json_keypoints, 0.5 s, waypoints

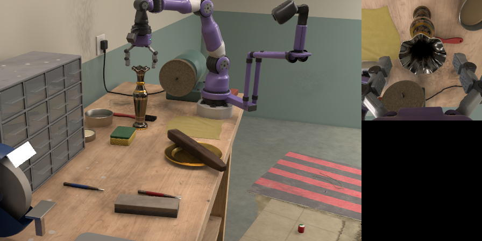R 340 8 224, 0 0 -100, 72 -69 0, 82. Camera 985 1303 555, -50 -79 -34, -85 52 4
{"arm": {"points": [339.7, 8.4, 344.4, 303.0, 43.8, 224.4, 376.5, -27.0, 224.4]}}

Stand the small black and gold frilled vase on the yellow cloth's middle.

{"arm": {"points": [340.0, 7.5, 333.2, 318.2, 29.6, 213.2, 362.8, -13.5, 213.2]}}
